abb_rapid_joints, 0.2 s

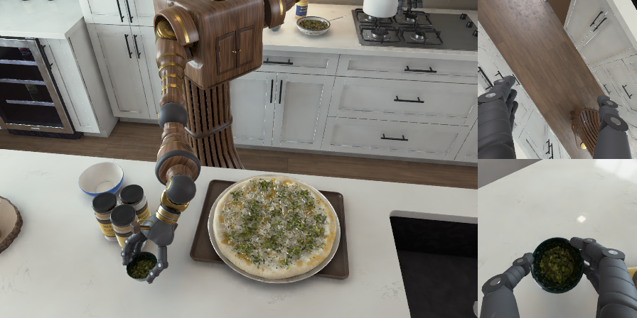R joints 63 30 34 -24 -74 148, 692 -734 116, 11 -70 -71, -99 -16 0, 71, tips 0 -47 145, 23 29 146, 0 43 147, -23 38 147. L joints 26 98 77 -82 95 -94, 455 691 365, 39 -3 -92, 13 -99 9, 126, tips 0 76 145, 23 -74 147, 0 -74 147, -23 -74 147. Torso joints 768. Camera 1244 -830 979, -57 44 -69, 61 79 -1
T_ROB_R: MoveAbsJ [63.1,30.3,33.6,-24.1,-73.9,147.6], vmax, fine, tool0;
T_ROB_R: g_MoveTo 71.4;
T_ROB_R: Set_thumb [0.0,-46.6,145.0];
T_ROB_R: Set_index [23.0,28.8,145.9];
T_ROB_R: Set_middle [0.0,42.5,146.7];
T_ROB_R: Set_ring [-23.0,38.1,146.7];
T_ROB_L: MoveAbsJ [26.1,97.7,77.0,-81.6,94.9,-93.7], vmax, fine, tool0;
T_ROB_L: g_MoveTo 126.1;
T_ROB_L: Set_thumb [0.0,75.7,144.9];
T_ROB_L: Set_index [23.0,-74.1,146.5];
T_ROB_L: Set_middle [0.0,-74.1,146.5];
T_ROB_L: Set_ring [-23.0,-74.1,146.5];
Set_torso [768.0];

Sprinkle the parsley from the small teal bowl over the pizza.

T_ROB_R: MoveAbsJ [62.3,30.3,34.0,-23.8,-73.6,147.9], vmax, fine, tool0;
T_ROB_R: g_MoveTo 56.5;
T_ROB_R: Set_thumb [0.0,-33.5,144.3];
T_ROB_R: Set_index [23.0,29.2,145.8];
T_ROB_R: Set_middle [0.0,30.2,145.7];
T_ROB_R: Set_ring [-23.0,27.9,145.6];
T_ROB_L: MoveAbsJ [34.9,90.4,77.6,-90.5,101.6,-93.2], vmax, fine, tool0;
Set_torso [794.7];
